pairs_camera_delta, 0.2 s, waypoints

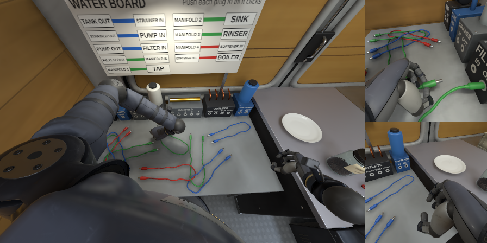R 373 159 498, -35 21 91, 72 -57 40, 14, tips 17 26 107, 17 67 107, 6 44 74, -10 40 66, -22 39 60. L -152 61 775, -14 12 98, 95 -26 17, 2, tips 18 -34 106, 19 -58 108, 6 -43 70, -10 -40 61, -21 -40 56. Base. Head 25 54. Camera 701, 0 -58 -81

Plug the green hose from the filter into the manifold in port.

R: position x=+0 y=+0 z=+0 grip=-1 thumb thumb_x=+0 thumb_y=+0 thumb_z=+0 index index_x=+0 index_y=+0 index_z=+0 middle middle_x=+0 middle_y=+0 middle_z=+0 ring ring_x=-1 ring_y=+0 ring_z=+0 little little_x=+1 little_y=+0 little_z=+0 | L: position x=+28 y=-20 z=-25 rotation rx=+0.0 ry=+4.9 rz=+2.6 grip=-2 thumb thumb_x=+1 thumb_y=-7 thumb_z=-4 index index_x=+1 index_y=+7 index_z=-3 middle middle_x=+0 middle_y=+0 middle_z=-3 ring ring_x=+0 ring_y=+0 ring_z=-3 little little_x=+0 little_y=-1 little_z=-1 | base forward=+0 left=+0 turn_left=+0.0 | head pan=-0.1 tilt=+0.0
